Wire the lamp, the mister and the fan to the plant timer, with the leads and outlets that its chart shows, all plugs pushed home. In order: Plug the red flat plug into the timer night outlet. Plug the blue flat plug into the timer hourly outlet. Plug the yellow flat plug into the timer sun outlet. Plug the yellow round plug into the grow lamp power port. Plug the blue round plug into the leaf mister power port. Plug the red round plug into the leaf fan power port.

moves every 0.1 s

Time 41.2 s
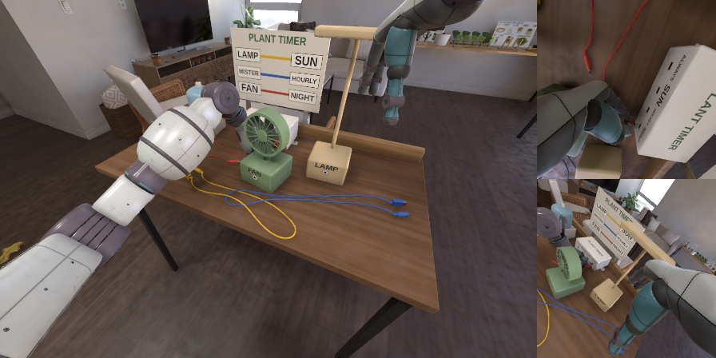C542 R553537351500600500507500600119t521486652i530630654m506630655e648525278 L506599416586533540526406520000t526446651i528421657m509446593e408595311

hold
hold
L500500500501500500500
L499501501
L499501502
L500501503
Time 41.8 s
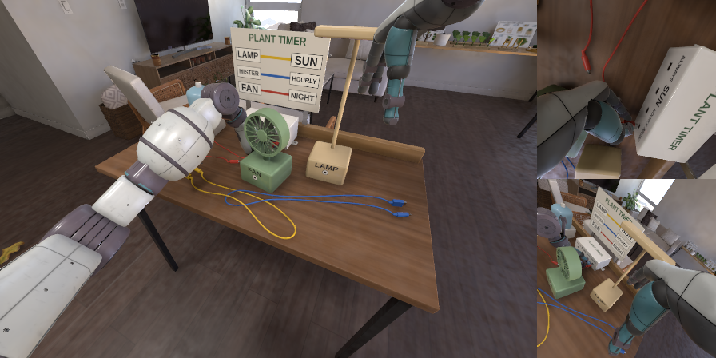C542 R553537351500600500507500600119t521486652i530630654m506630655e648525278 L506599416586532540526406520000t526446651i528421657m509446593e408595311

L502500503
L502500503
L501499503
L501500503
hold
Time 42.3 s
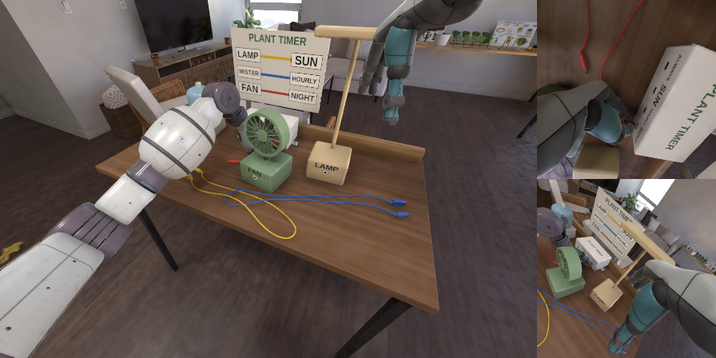C542 R553537351500600500507500600119t521486652i530630654m506630655e648525278 L507599418586532540526406520000t526446651i528421657m509446593e410595312

hold
hold
L500500500
L498500498
L498501498
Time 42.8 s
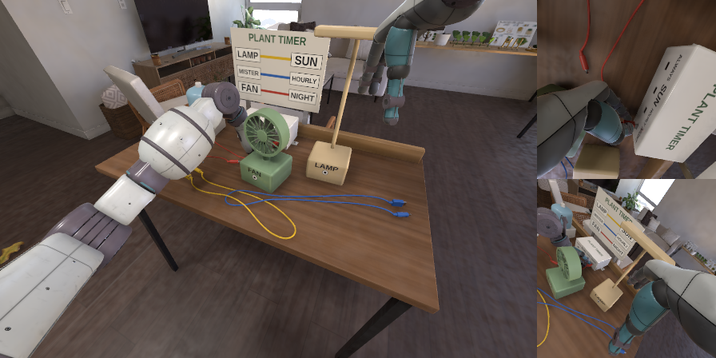C542 R553537351500600500507500600119t521486652i530630654m506630655e648525278 L506599417586532540526406520000t526446651i528421657m509446593e409595312

hold
hold
L501500501
L501500502
L502500503
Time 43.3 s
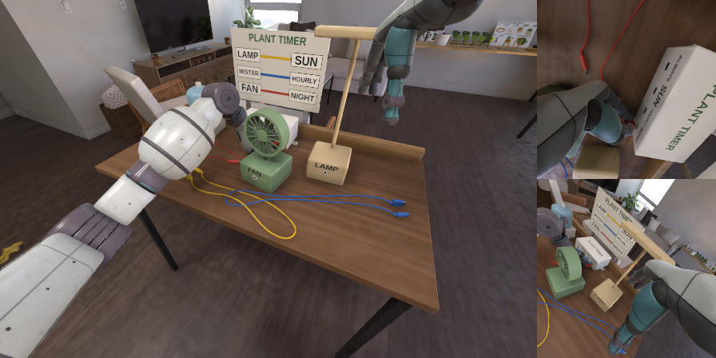C542 R553537351500600500507500600119t521486652i530630654m506630655e648525278 L506599417586532540526406520000t526446650i528421657m509446593e409595312

L501500503
L501500503
L501500502
hold
hold
L502500501501499501500
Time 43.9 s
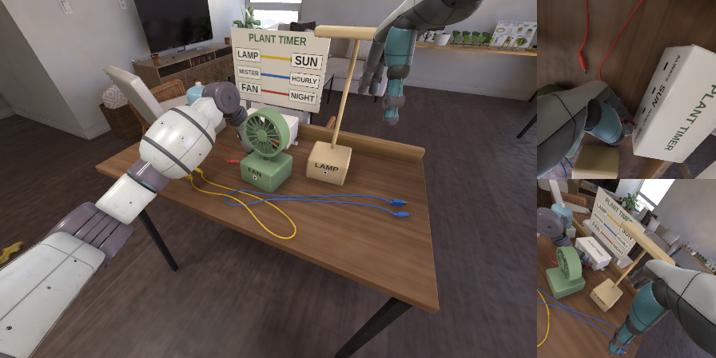C542 R553537351500600500507500600119t521486652i530630654m506630655e648525278 L506599418586532540526406520000t525446650i528420657m509446593e410595312

L503500501
hold
L503501502
L503501502500500499500
L503500502499499499500
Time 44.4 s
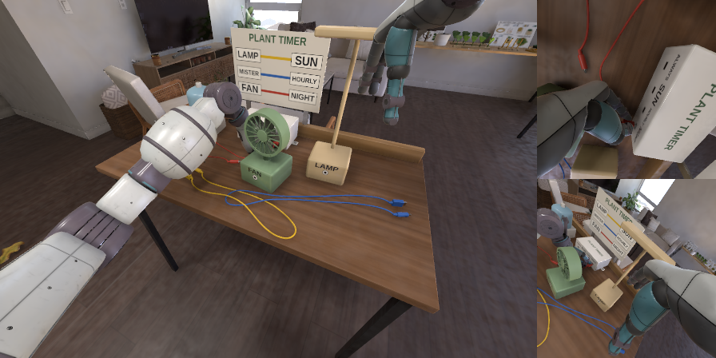C542 R553537351500600500507500600119t521486652i530630654m506630655e648525278 L507599418585533541527406519000t525445650i528420657m509446593e410595312

L502501502498500496500
L500501503498501494500
L500501503499501497500
L502500502500500501500
L504500501501499503500
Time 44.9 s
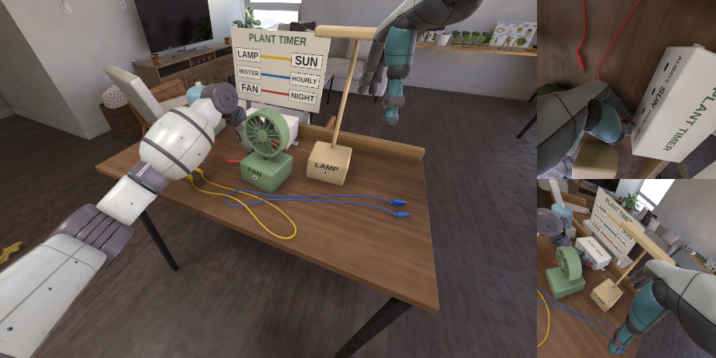C542 R553537351500600500507500600119t521486652i530630654m506630655e648525278 L507599418586530540523405521000t525445650i528420657m509446593e410595312

L504500501502499504500
hold
hold
hold
L504500502
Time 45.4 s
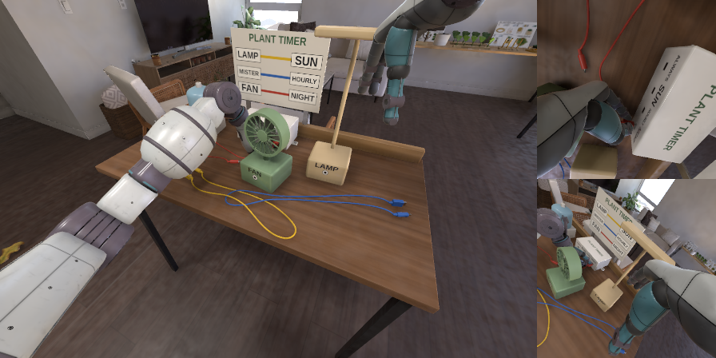C542 R553537351500600500507500600119t521486652i530630654m506630655e648525279 L507599418585533541527406520000t525445650i528420657m509446593e410595312

L505500502500501500500
L505499502
L505499503500501499500
L504499504497501498500
L502499505495501497500
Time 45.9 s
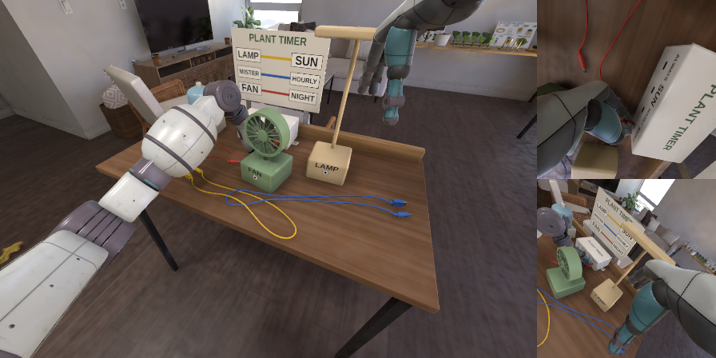C542 R553537351500600500507500600119t521486652i530630654m506630655e648525279 L507599419586533539526406523000t525444650i528420657m509446593e411594313

L501500505498505497500
L501502505503508497500
L501502504507506499500
L503502502507502501500
L506501500504496503500
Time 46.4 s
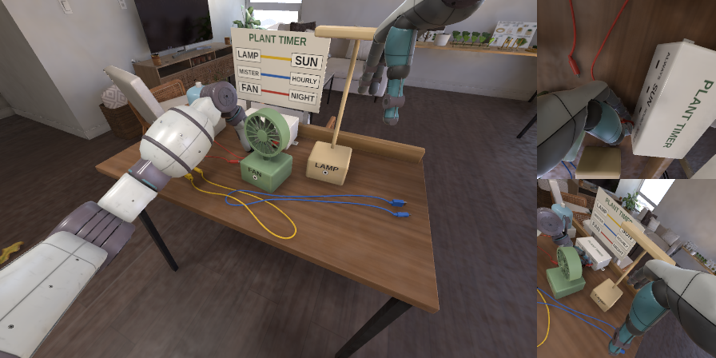C542 R553537351500600500507500600119t521486652i530630654m506630655e648525279 L506599419589530535526405515000t524444650i528420657m509446593e411594313

L507500500500492503500
L508499500498493502500e502497502
L507499501498497500500
L506499502
hold
L505499503
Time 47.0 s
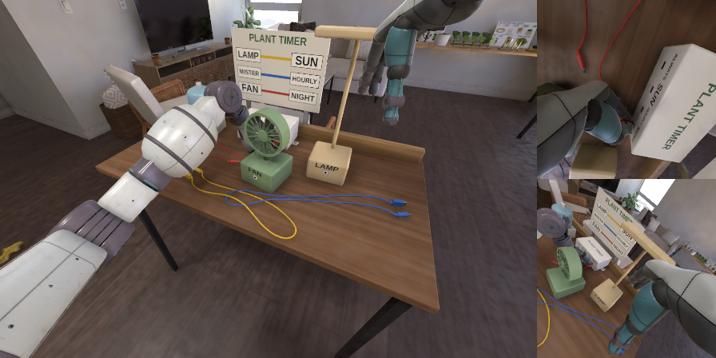C542 R553537351500600500507500600119t521486652i530630654m506630655e648525279 L507599419585533541527406520000t525444649i528419657m509446593e411594313

L504500504
hold
L504500503
hold
hold
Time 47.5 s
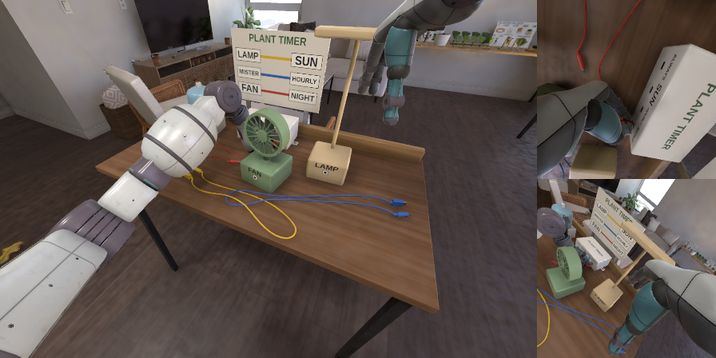C542 R553537351500600500507500600119t521486652i530630654m506630655e648525279 L507599419585533541527406520000t525444649i528419657m509446593e411594313

L503500505499506496500
L502501507499510494500
L503502506502508497500
L505501503506502501500
L507500501503495503500
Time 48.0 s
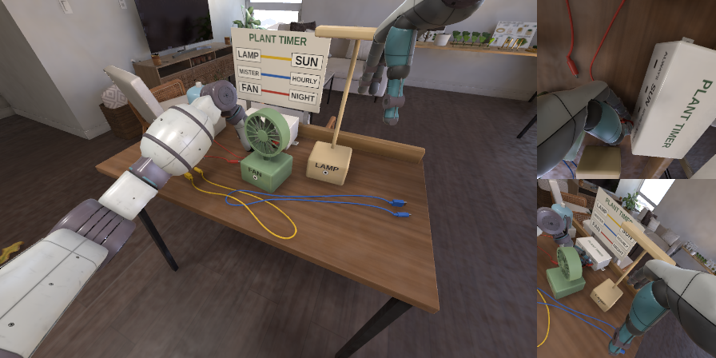C542 R553537351500600500507500600119t521486652i530630654m506630655e648525278 L507599420590530533526405516000t524444649i528419657m509446593e411594313

L509500500499491502500
L510499500498493501500
L510499501
hold
L507499503499500500500
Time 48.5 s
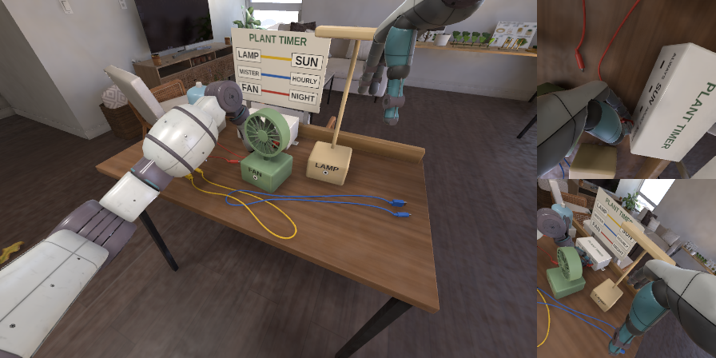C542 R553537351500600500507500600119t521486652i530630654m506630655e648525279 L508599419585533540527406520000t525443649i528418658m509446593e412594313

L506499504496500498500
L504499505495501496500
L502501506498506496500
L500502505503509496500
L501502504506507499500
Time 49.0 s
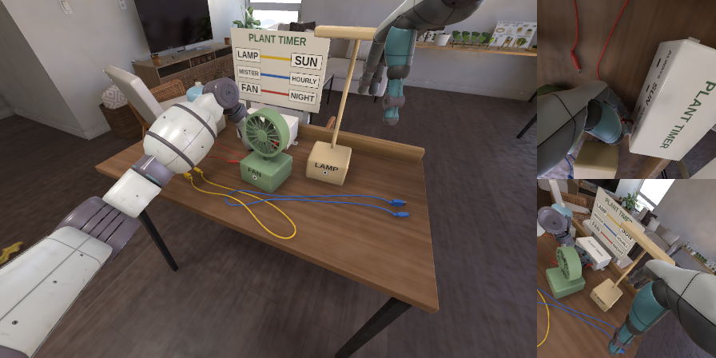C542 R553537351500600500507500600119t521486652i530630654m506630655e648525279 L507599420589530534524405521000t525443649i528418658m509446593e413593314

L503502503507502502500
L505501501504496504500
L506500500500491503500
L505500501498493501500
hold
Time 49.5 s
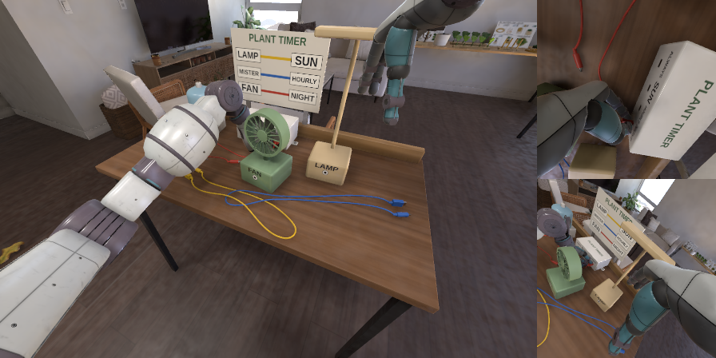C542 R553537351500600500507500600119t521486652i530630654m506630655e648525279 L508599420586533540527406519000t525443649i528418657m509446593e412594314

hold
L504501503
hold
L504501503
L505501504
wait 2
L501502499
L499503495e492502496
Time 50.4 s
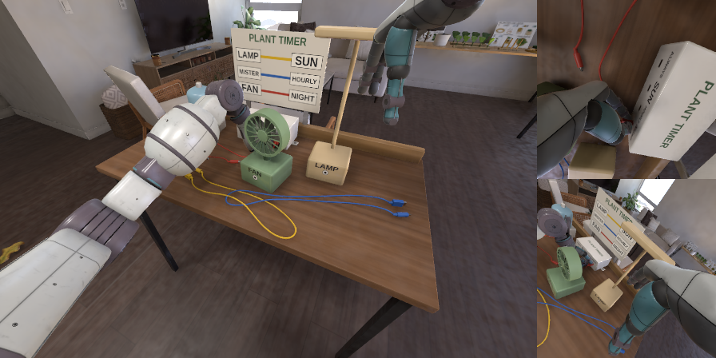C541 R553537351500600500507500600119t521486652i530630654m506630655e648525279 L508599420585533540527406520000t525443649i528419657m509446593e412594314

L499502495
L500501497500500500500
hold
L500501498
R501500497 Lt502491496i500513496
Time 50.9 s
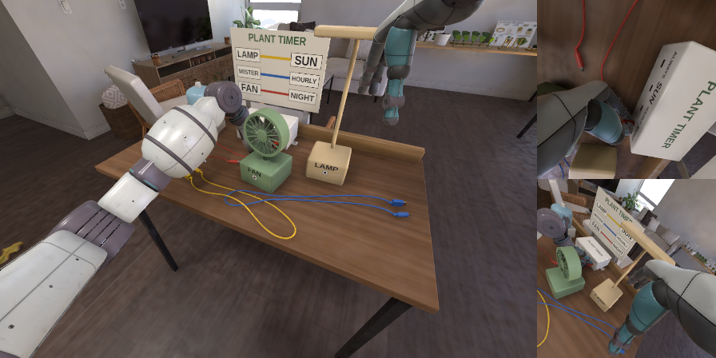C542 R553537351500600500507500600119t521486652i530630654m506630655e648525278 L508599419585532541526405519000t526445650i529420657m509446593e411594313

R509499482 L500501499t501497499i500504499
R519497467 L501500499t500500499i500499500
R530496461 L501499499t501500500
R535497464 Lt500501500i500499500
R539498469e527504451
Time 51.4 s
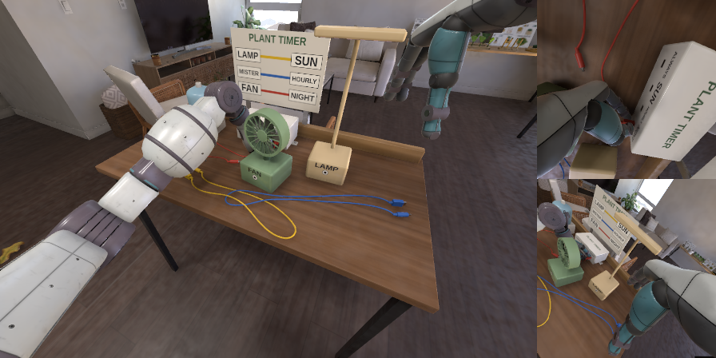C542 R564536336500600500507500600119t521486652i530630654m506630655e657527264 L508599419586532540527406519000t526447650i529417658m509446593e411594313

R540498472e525503448 L499500500t500503500i500498499
R542498473e522504446 L494500498t498510502i498496499
R543498474e519504445 L488499496t497519502i496496498
R544498476 L480498493t497519502i496496498
R544497478 L476493493t498517502i496495499
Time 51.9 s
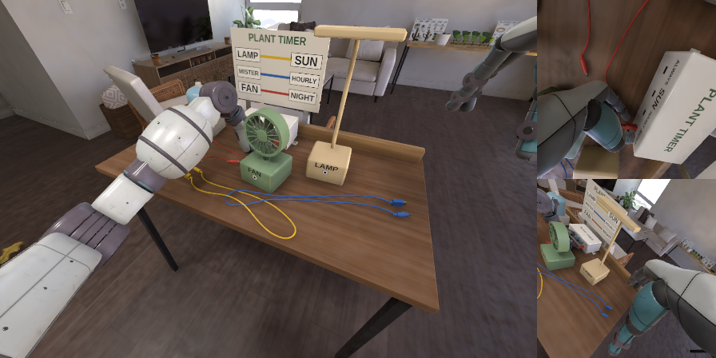C542 R586535322500600500507500600119t521486652i530630654m506630655e669529235 L503599417585533540527406519014t523464652i525413655m509446593e407594311

R545499479 L482476499501503503500t498510501i497496499
R544499480 L491455506503506506500
R537499484 L497442507504510509500e505456524
R527500489 L498441504505511512500i499500500e505453523
R514499494 L496441498506512513500t500501500e503454519
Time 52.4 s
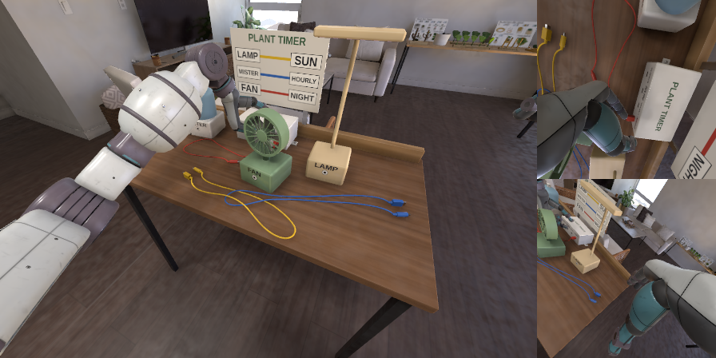C542 R605534313500600500507500600119t521486652i530630654m506630655e672532211 L497577418585541532540409510026t522474653i522409654m509446593e405580318

L498443490507512512500e501459515
L503446480508512511500e498465510
L510452472508512511500
L518460465508512511500
L525469460509513511500e498474505
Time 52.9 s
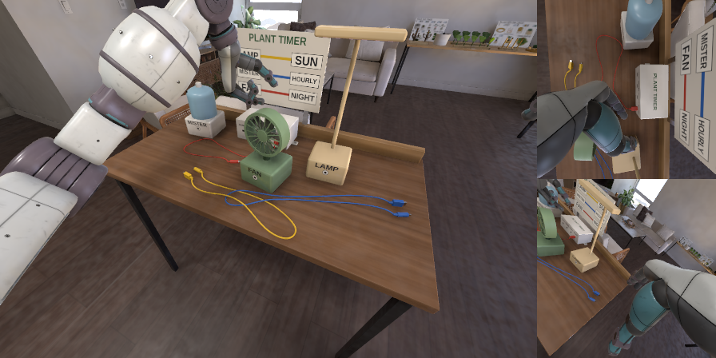C542 R607534313500600499507501600119t521486652i530630654m506630655e673532210 L500552406581555522558419487026t522474653i522409654m509446593e406562323

L530478458509513510500e494472503
L531482457509512509500e494468503
L534489457510512509500e497471503
L536494458510513509500e504480504
L539498459510513508500e513489506
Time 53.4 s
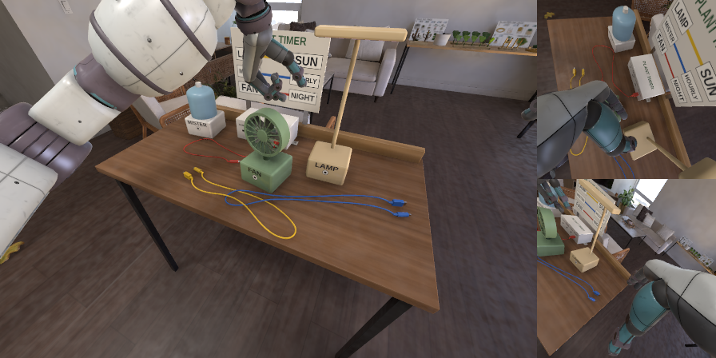C542 R607534313500600499507501600119t521486652i530630654m506630655e673532210 L517544384574565516565436460026t522474653i522409654m509446593e404548325

L541500461511513507500e518493507
L542504463511512507500e522494508
L544505465511512507500e524494508
L545506468512512506500e527495508
L546508470512513505500e527496507
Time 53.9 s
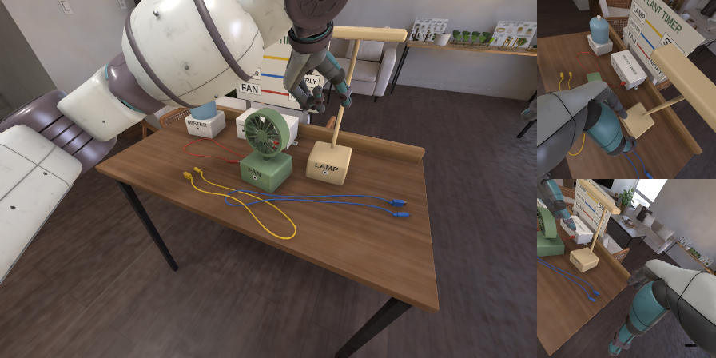C542 R607534313500600499507500600119t521486652i530630654m506630655e673532210 L538546365568571515561455435026t522474653i522409654m509446593e416545329

L547512472512513505500e530498507
L547513475513512504500e531498507
L547518479513512504500e530502506
L547522481513512503500e529505504
L544528484514512502500e525509502
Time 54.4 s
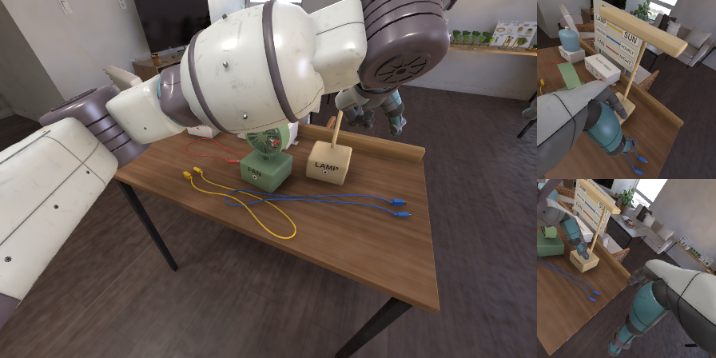C542 R607534313500600499507500600119t521486652i530630654m506630655e673532210 L563554352566574517547477415026t522474653i522409654m509446593e432544332

R500501500 L540534486514512501500e520514501
L533541490513512501500e512519500
L526547493513512500500e506532497
L518552495514512499500
L511555496513511499500
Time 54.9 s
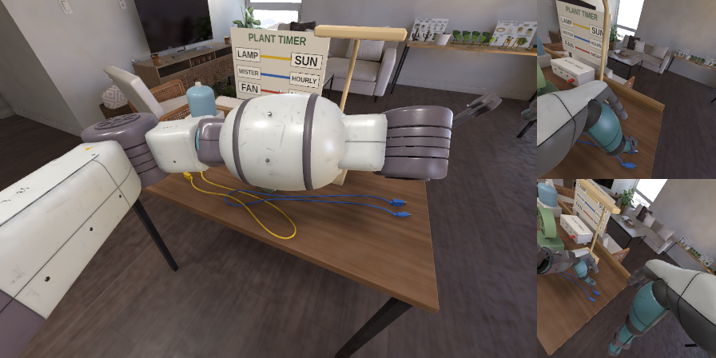C542 R607534313500600499507500600119t521486652i530630654m506630655e672532210 L580575347568571520527501404026t522474653i522409654m509446593e439556332

L503555497510508499500e487534492
L499554497506505498500e488531492
L497545497e490525493
L497534498
L498517499
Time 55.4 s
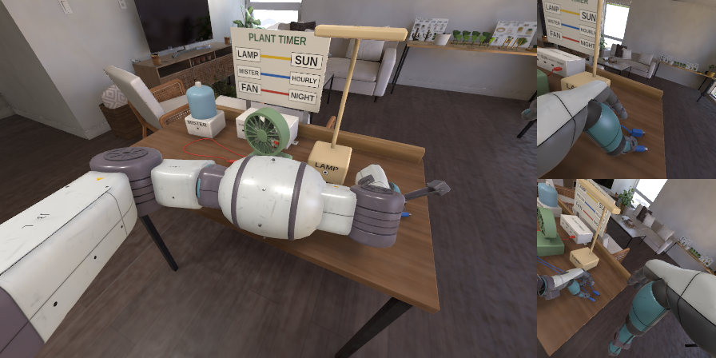C542 R607534313500600500507500600119t521486652i530630654m506630655e673532210 L580599345571568521519511402026t522474653i522409654m509446593e434570328

hold
hold
hold
Lt501491500i506501500
Lt501485501
Lt501485500i506500500
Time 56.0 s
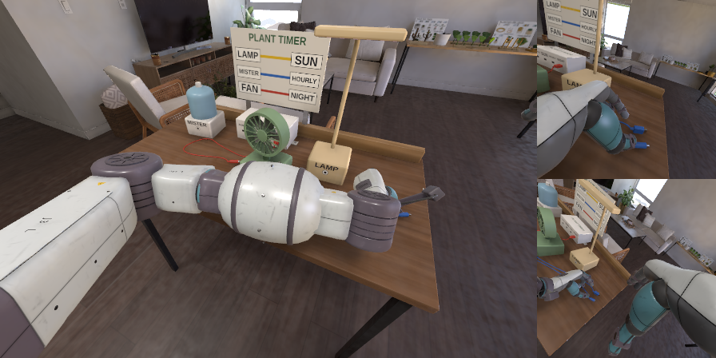C542 R607534313500600500507500600119t521486652i530630654m506630655e673532210 L580601345571568521519510402018t522467654i527410654m509446593e434572327

Lt502483499i503500500
Lt502486498
hold
hold
hold
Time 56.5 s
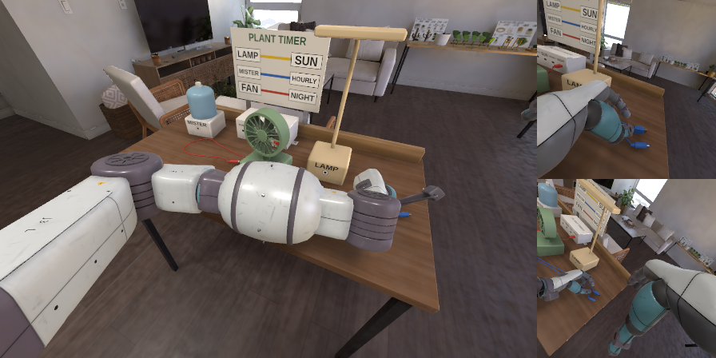C542 R607534313500600500507500600119t521486652i530630654m506630655e673532210 L580601345571568521519510402000t525448652i530410655m509446593e434572328

hold
L510503503
L520507506500501501500e518501501
L522514506e519502501
L517518505
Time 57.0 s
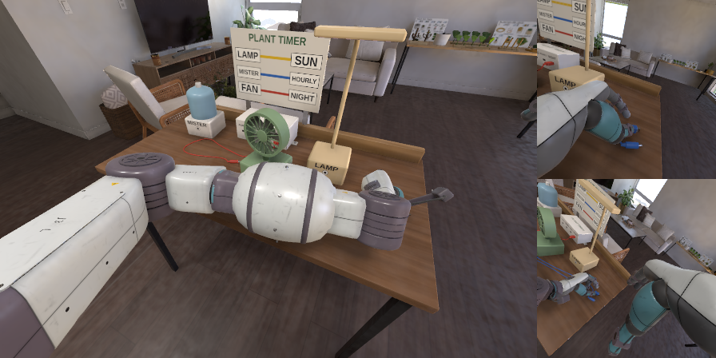C542 R607534313500600499507501600119t521486652i530630654m506630655e672532210 L587605347570568520518510402000t525448652i530410655m509446593e440572328

L508517503
L502510501
hold
Lt498500500
Lt496501500
Lt495501500
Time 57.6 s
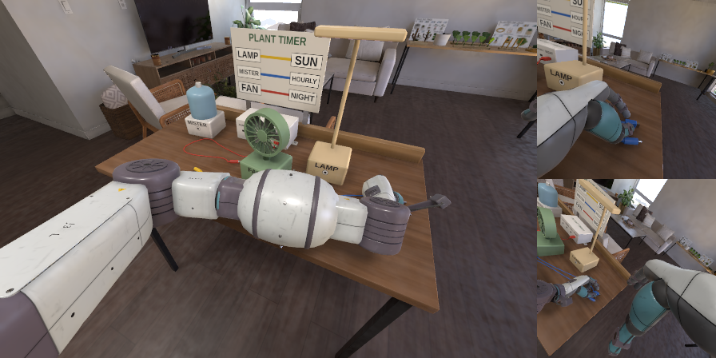C542 R607534313500600500507500600119t521486652i530630654m506630655e673532210 L588608348570568520518510402000t526447652i530410655m509446593e442575327

Lt496499499i500509500
Lt500491497i501508501
Lt502480491i501508501
Li501508500
Li500508500
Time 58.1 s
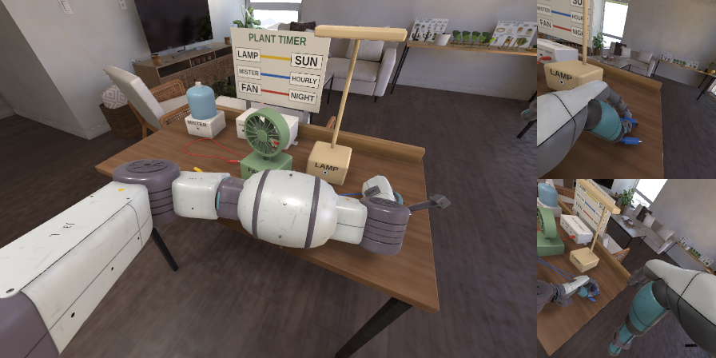C542 R607534313500600499507500600119t521486652i530630654m506630655e673532210 L588608348570568520518510402000t525438648i531413657m509446593e442576327

L500500500i500508500
Li499508500
hold
Li498510499
hold
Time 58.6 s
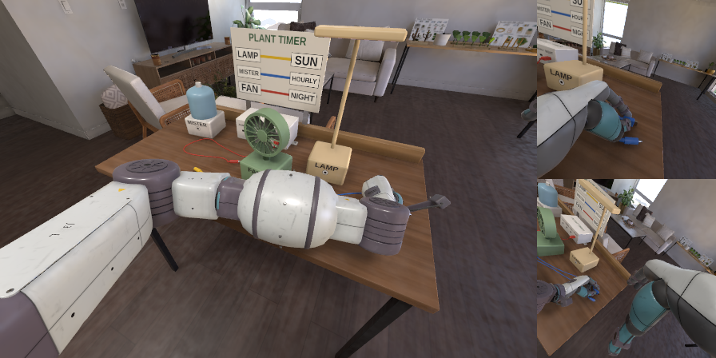C542 R607534313500600500507500600119t521486652i530630654m506630655e673532210 L588608348570568520518510402000t525436647i531411659m509446593e442576327

hold
hold
L499490497e499493502
L496480493499500500500e497489503
L486472489497498499500e490489503
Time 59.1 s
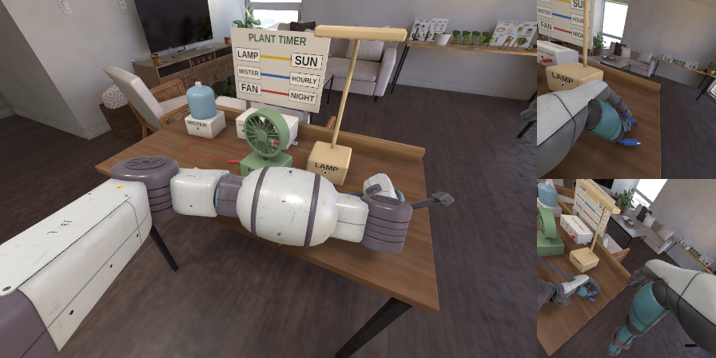C542 R607534313500600499507500600119t521486652i530630654m506630655e673532210 L588605346570568520518510402000t524436647i531411659m509446593e441574327

L474472486494495497500e481492502
L465475484490493495500e475497499
L460480486487491495500e472502496
L457486488486489495500e470506494
L456490489486489494500e468508492
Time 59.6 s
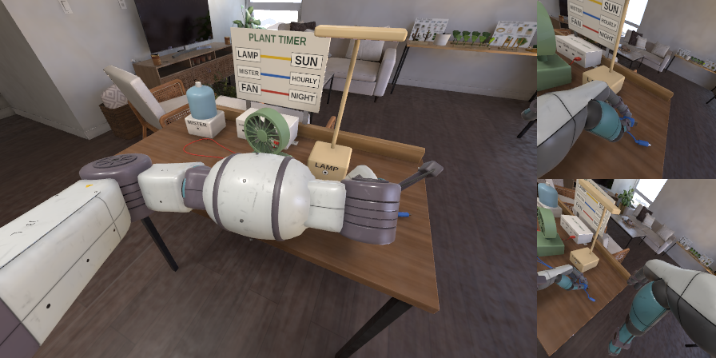C542 R607534313500600500507500600119t521486652i530630654m506630655e673532210 L570593339573566518531491405000t524436647i531411659m509446593e428573326

L455492491485489494500e466509490
L454494493485489494500e464508488
L453495495485489495500e462508487
L452497496486489495500e461507485
L452498499486489494500e459507482
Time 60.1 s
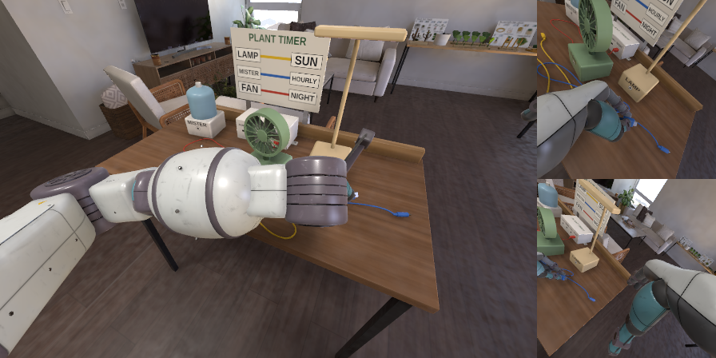C542 R607534313500600500507500600119t521486652i530630654m506630655e673532210 L546589335577561517546464419000t524436647i531411659m509446593e409577320

L453498500485489494500e458505481
L452499502485489494500e458505478
L452500503485489494500e457503476
L452500506485489494500e457499475
L452500507486489495500e457496474
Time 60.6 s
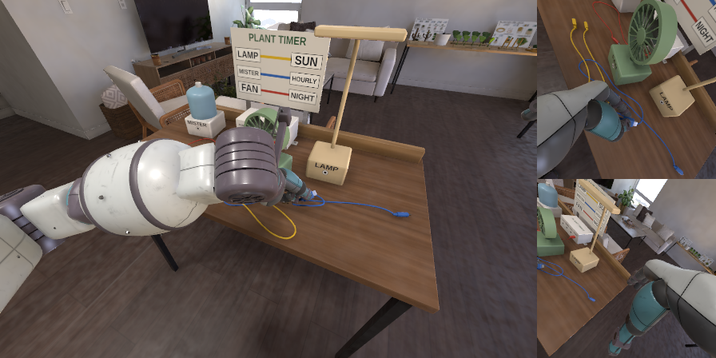C542 R607534313500600500507500600119t521486652i530630654m506630655e673532210 L522588337581556517554439442000t524436647i531411659m509446593e387579308

L453500510486489495500e458495473
L453500512485489494500e460494471
L453500514485489494500e463493471
L454499515486489494500e464491471
L455500518486489494500
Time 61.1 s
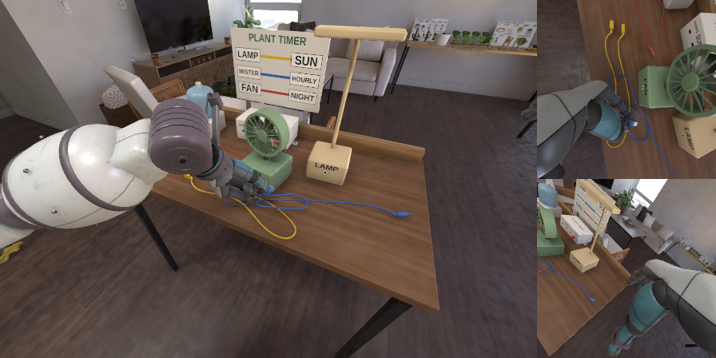C542 R607534313500600500507500600119t521486652i530630654m506630655e673532210 L498588343583552519556422471000t524436647i531411659m509446593e366576293

L455500520486489494500
L456500523486489494500
L458500525486489494500
L461500529486490494500
L463501532486490494500e492494492
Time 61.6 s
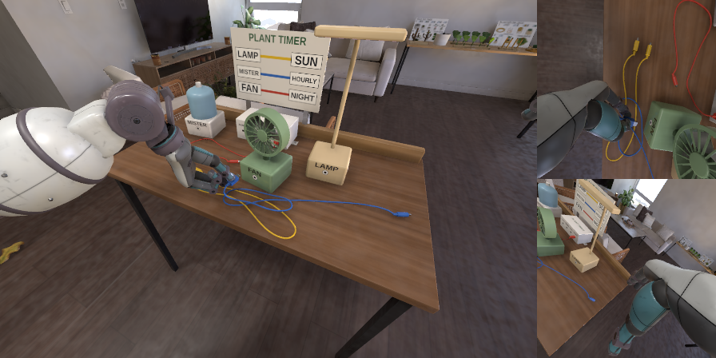C542 R607534313500600500507500600119t521486652i530630654m506630655e673532210 L476588355585548523549413503000t524436647i531411659m509446593e355573282

L468501537486489494500e498494500
L474501542487489494500
L485501546489490495500
L494502549491492496500
L507503551494495498500
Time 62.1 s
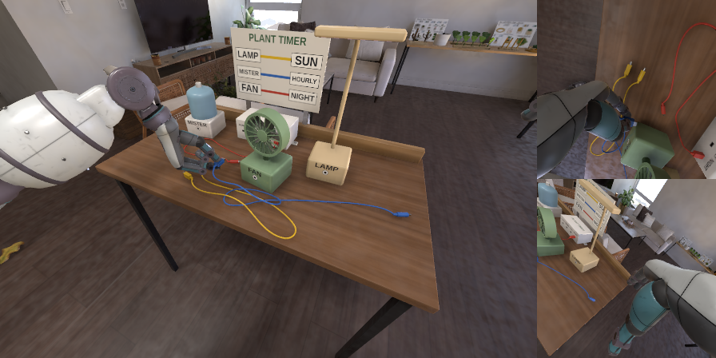C542 R607534313500600500507500600119t521486652i530630654m506630655e673532210 L464589378585545527537412530000t524436647i531411659m509446593e360573288

L517504551
L526505549e538500536
L530505546
L533506544
L534508542
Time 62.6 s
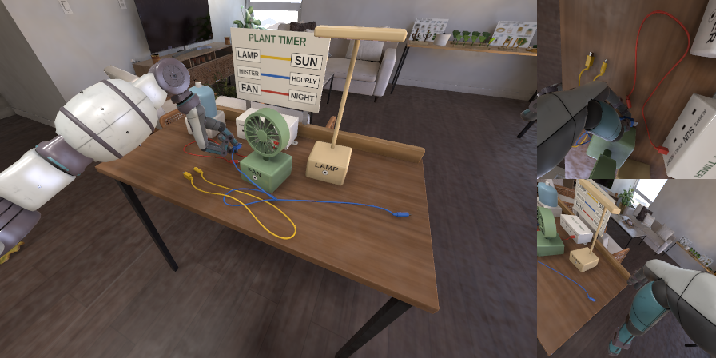C542 R607534313500600499507500600119t521486652i530630654m506630655e673532210 L476591403585545527536413533000t524436647i531411659m509446593e380573306

L532509537
L527508531
L521507524
L515505518
L508503510
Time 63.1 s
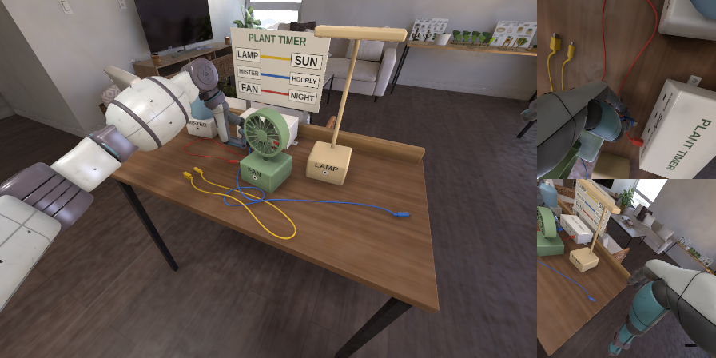C542 R607534313500600499507500600119t521486652i530630654m506630655e673532210 L489595418585545527536413533000t524436647i531411659m509446593e397573317

hold
hold
hold
L507502501502497502500
L513504503503495503500e504498503
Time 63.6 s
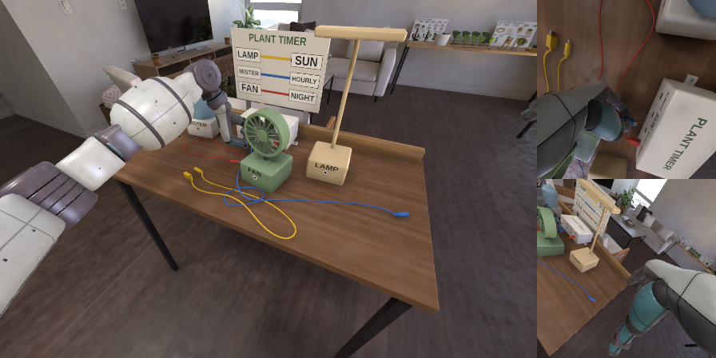C542 R607534313500600500507500600119t521486652i530630654m506630655e673532210 L490595419584546529536413533000t524436647i531411659m509446593e398573317

L516504504503495504500
L514503505502495503500
L511502506501496502500
L507501506
L503500504
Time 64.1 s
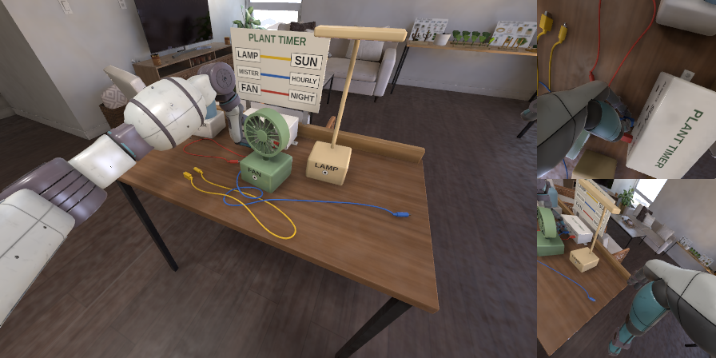C542 R607534313500600499507500600119t521486652i530630654m506630655e673532210 L496597422579549537538413533000t524436647i531411659m509446593e402572319

hold
hold
hold
L500500501500500502500
L501500502501501504500
L502499502
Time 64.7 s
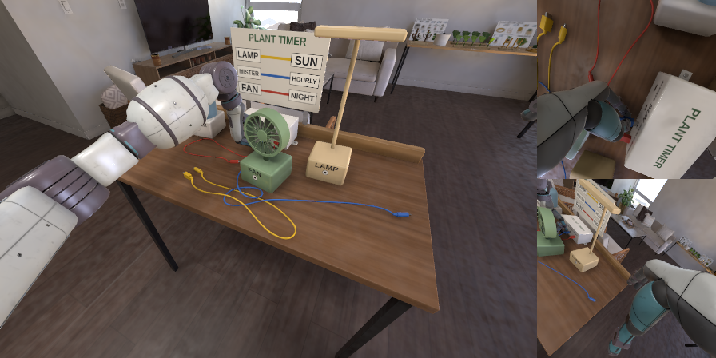C542 R607534313500600500507500600119t521486652i530630654m506630655e673532210 L497597423578550537540414532000t524436647i531411659m509446593e404571320

L501500503500500501500
L501500503
L501500503
L502500502501499502500
L503499502502497504500
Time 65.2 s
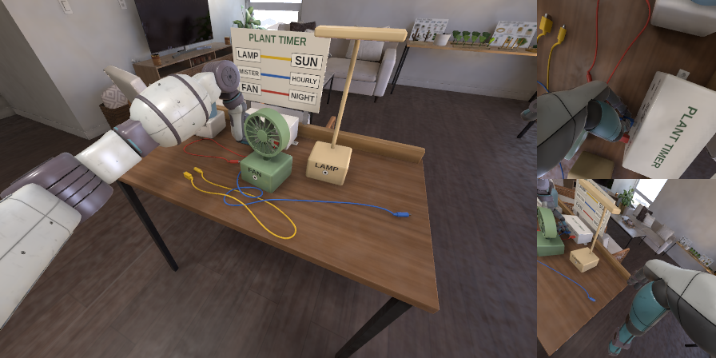C542 R607534313500600500507500600119t521486652i530630654m506630655e673532210 L497597424577552537542415532000t524436647i531411659m509446593e405570321

L503499501501497501500
L502500502499499497500
L499502503498501495500
L499501503498503495500
L501500503500503498500
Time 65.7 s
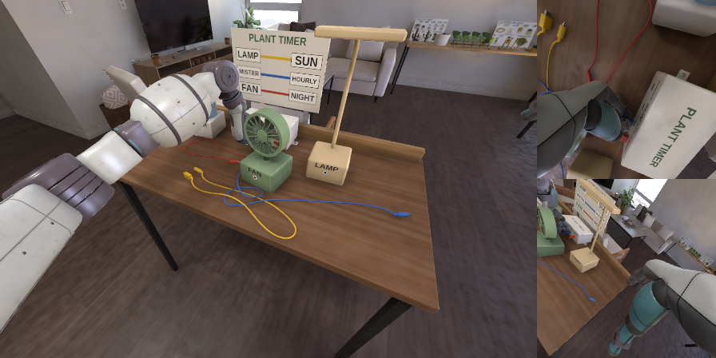C542 R607534313500600500507500600119t521486652i530630654m506630655e673532210 L497597424579550537539414534000t523435646i531411659m509446593e406571321

L503500502501501502500
L503500501501500503500
hold
hold
hold
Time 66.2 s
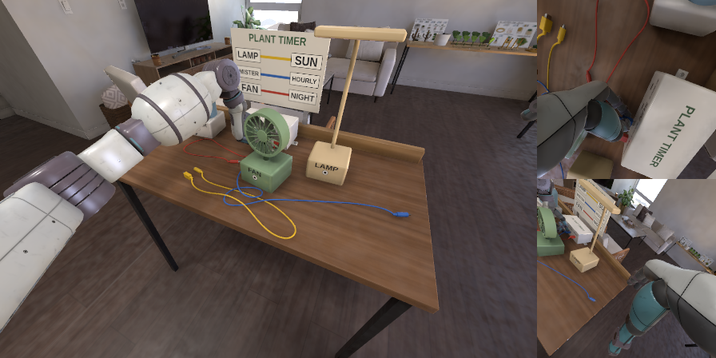C542 R607534313500600500507500600119t521486652i530630654m506630655e673532210 L497597425578552536541415533000t523435646i531411659m509446593e406570321

L505501501502496502500
L508501501503492504500
L507500502499493502500
L504499504495498498500
L501500505495504495500t504494497e506495504
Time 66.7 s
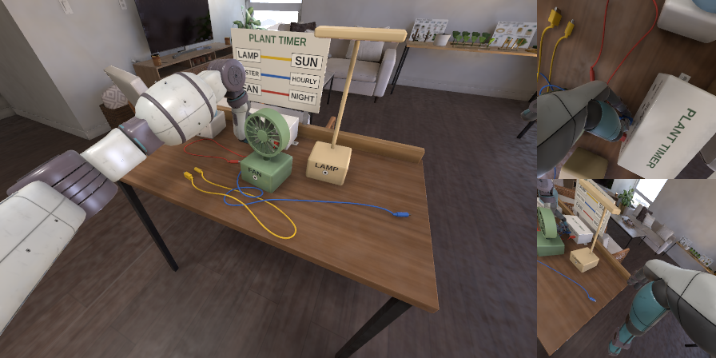C541 R607534313500600500507500600119t521486652i530630654m506630655e673532210 L498597425573554541540416537000t523433646i531410659m509446593e408569322

L499501505497509494500
L498502505501511495500
L499503504504511496500
L501502503506507499500
L503502501508503502500
